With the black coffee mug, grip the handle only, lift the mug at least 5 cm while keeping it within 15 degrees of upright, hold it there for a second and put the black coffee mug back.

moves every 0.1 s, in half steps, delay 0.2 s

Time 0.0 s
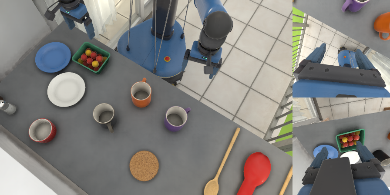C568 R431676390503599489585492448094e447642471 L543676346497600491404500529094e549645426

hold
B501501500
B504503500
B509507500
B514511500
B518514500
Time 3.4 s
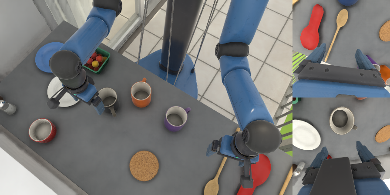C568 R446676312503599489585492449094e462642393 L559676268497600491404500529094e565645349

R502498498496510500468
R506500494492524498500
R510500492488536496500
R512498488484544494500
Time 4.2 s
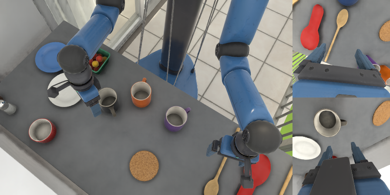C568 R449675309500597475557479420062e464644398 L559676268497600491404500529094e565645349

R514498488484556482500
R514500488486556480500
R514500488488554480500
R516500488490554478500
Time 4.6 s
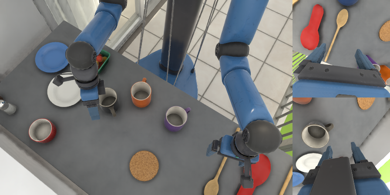C568 R452675307499593463515464408062e466646402 L559676268497600491404500529094e565645349

R516500490492556476500
R514500490496556474500
R514502490498554474500
R516504490498554474500
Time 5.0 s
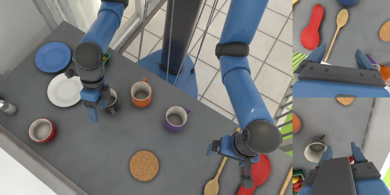C568 R456675304497591458469459414062e467647404 L559676268497600491404500529094e565645349

R516504492498554474500
R514504492498554474500
R512506492500548478500
R510506494500540482500
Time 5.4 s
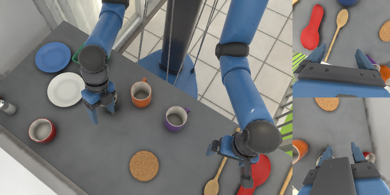C568 R459676302498590457430468436062e468646403 L559676268497600491404500529094e565645349

R506504496500530486500
R504502498500518490500
R502500500498508496500
hold
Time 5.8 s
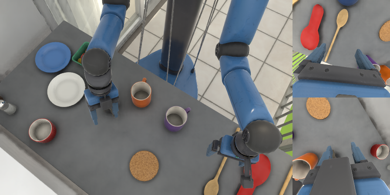C568 R461677300497591458412478459062e468646402 L559676268497600491404500529094e565645349

R500500500500500500500
hold
hold
R504500516
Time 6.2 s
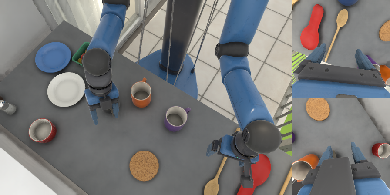C568 R461678300497590457410479461062e468646402 L559676269497600491404500529094e565645349

R506500530502502500500
R506502538502502498500
R508502538502500498500
R506506528
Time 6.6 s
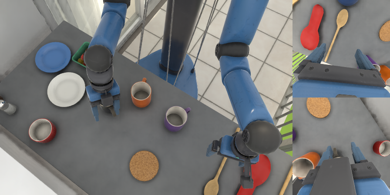C568 R462678304497591458410479461062e469647405 L559676268497600491404500529094e565645349

R504508516
R502506508
hold
hold
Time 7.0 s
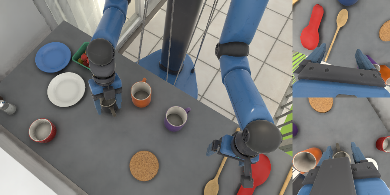C568 R463679310498591459410480461062e469648410 L559676269497600491404500529094e565645349

hold
hold
R502506502512502500474
R504512502522502498500
R506518500526500498500
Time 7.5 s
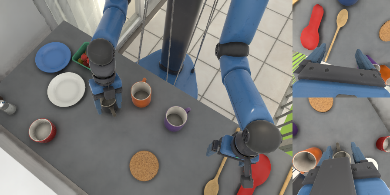C568 R463679310498592460410481461062e469648411 L559676269497600491404500529094e565645349

R506522500530500498500
R504524502532500498500
R502526502530500498500
R502536502528500500500
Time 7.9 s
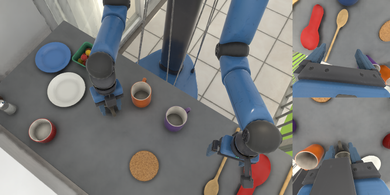C568 R464684310499598480409491458040e469646401 L559676268497600491404500529094e565645349

R502546502524500500500
R500554502
R500556500
R500548500500500500500
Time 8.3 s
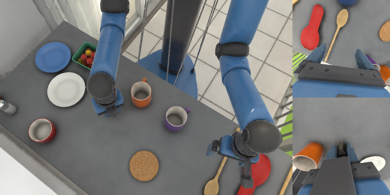C568 R465693311500600500409500458036e469641391 L559676268497600491404500529094e565645349

R500534500
R500522500
R500512500500500500464
R500506502
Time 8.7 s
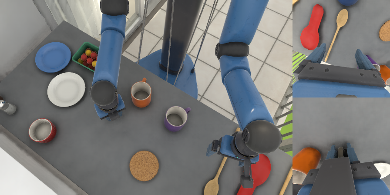C568 R465703311500600500409500458036e469641390 L559676269497600491404500529094e565645349

R500502500
hold
hold
hold
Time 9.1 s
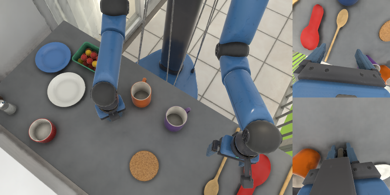C568 R465704311500600500409500458026e469641390 L559676268497600491404500529094e565645349

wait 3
R500492500
R500484502
R500470502
R500458500
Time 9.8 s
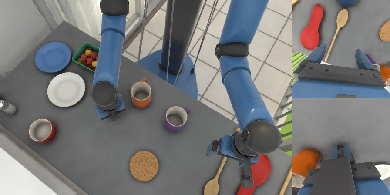C568 R465704311500600500409500458017e469641390 L559676268497600491404500529094e565645349

R500448500
R500446500
R500448500
R500454500
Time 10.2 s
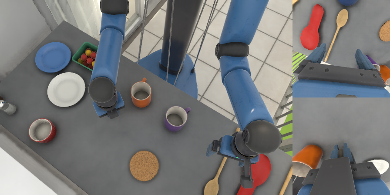C568 R464695311500600500409500458017e469641391 L559676268497600491404500529094e565645349

R500466502
R500478502
R500488500
R500494500
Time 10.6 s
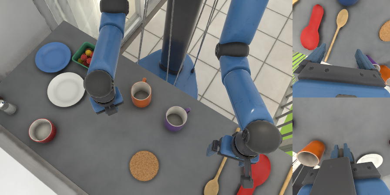C568 R464686311500600500409500458017e469641389 L559676268497600491404500529094e565645349

hold
hold
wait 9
R500512502
R500528500
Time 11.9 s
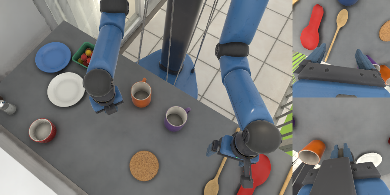C568 R464685311500600500409500458017e469640389 L559676268497600491404500529094e565645349

R500546500
R500558502
R500558502
R500546500
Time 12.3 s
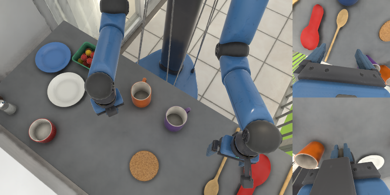C568 R464691310500600500409500458017e469641390 L559676268497600491404500529094e565645349

R500530500
R502520502
R502512502
R500508500500500500519
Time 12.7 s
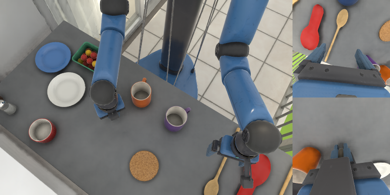C568 R464702310500600500409500458017e469641390 L559676268497600491404500529094e565645349

R500504500
hold
hold
hold
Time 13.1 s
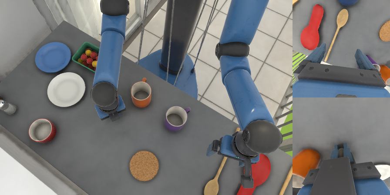C568 R465704310500600500409500458017e469641390 L559676268497600491404500529094e565645349

hold
hold
hold
R500482500
R500462498500500500526
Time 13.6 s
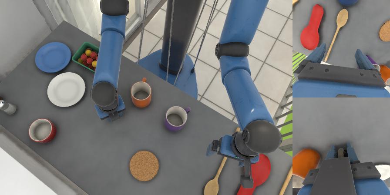C568 R465704311500600500409500458036e469641390 L559676268497600491404500529094e565645349

R502442494
R506426492498500500500
R506420498488500500500
R506422510476500502540
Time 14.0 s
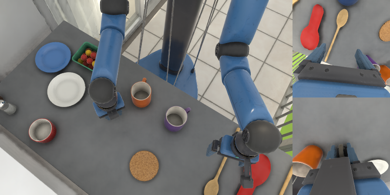C568 R465695310500600499409500458043e469641390 L559676268497600491404500529094e565645349

R506430522468500502532
R506440532466500502500
R506450536468500502500
R506458534472500500500
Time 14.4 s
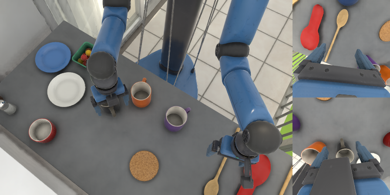C568 R466678312499598480410491458094e469644398 L559676268497600491404500529094e565645349

R506470528478500500500
R504480520484500502500
R502490510
R502496502498500500500
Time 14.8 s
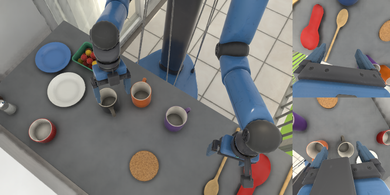C568 R468670319498592461410482461094e470649413 L559676269497600491404500529094e565645349

R500500500
hold
hold
hold
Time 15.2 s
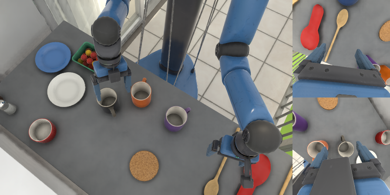C568 R468669320498591459410481462094e470650416 L559676268497600491404500529094e565645349

hold
hold
hold
hold
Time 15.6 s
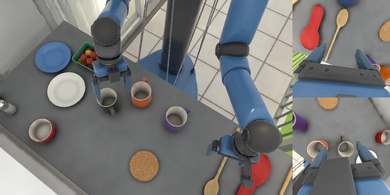C568 R468669320498591459410481462094e470650416 L559676268497600491404500529094e565645349

hold
hold
hold
hold
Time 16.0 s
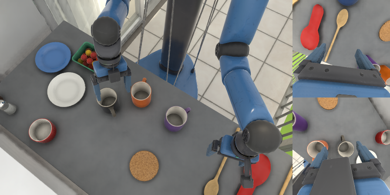C568 R468669320498591459410481462094e470650416 L559676268497600491404500529094e565645349

done
